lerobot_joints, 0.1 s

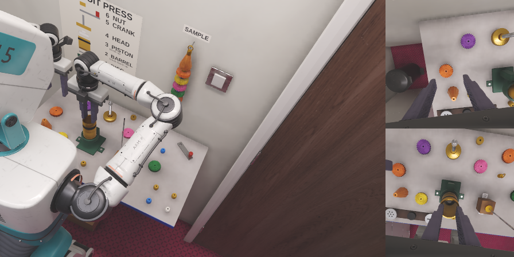R joints 113 16 -98 99 -69 85 83, 397 -14 186, 0 0 -100, -3 -100 0, 28. L joints 116 36 -116 96 111 -79 53, 481 184 148, 0 0 -100, 1 -100 0, 62. Torso joints 377. Base. Camera -226 -420 1091, 65 3 -76, 33 -91 24
{"right_j1.pos": 112.6, "right_j2.pos": 15.8, "right_j3.pos": -98.3, "right_j4.pos": 99.4, "right_j5.pos": -68.9, "right_j6.pos": 84.9, "right_j7.pos": 82.7, "right_grip.pos": 22, "left_j1.pos": 116.5, "left_j2.pos": 35.9, "left_j3.pos": -116.4, "left_j4.pos": 95.8, "left_j5.pos": 110.5, "left_j6.pos": -78.6, "left_j7.pos": 53.4, "left_grip.pos": 49, "t1.pos": 376.7, "forward.pos": 0.0, "left.pos": 0.0, "turn_left.pos": 0.0}

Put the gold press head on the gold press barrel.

{"right_j1.pos": 115.2, "right_j2.pos": 16.6, "right_j3.pos": -95.8, "right_j4.pos": 97.5, "right_j5.pos": -66.1, "right_j6.pos": 88.6, "right_j7.pos": 79.9, "right_grip.pos": 33, "left_j1.pos": 116.1, "left_j2.pos": 34.6, "left_j3.pos": -116.1, "left_j4.pos": 94.8, "left_j5.pos": 110.8, "left_j6.pos": -78.6, "left_j7.pos": 54.2, "left_grip.pos": 60, "t1.pos": 376.7, "forward.pos": -0.1, "left.pos": 0.0, "turn_left.pos": 0.0}
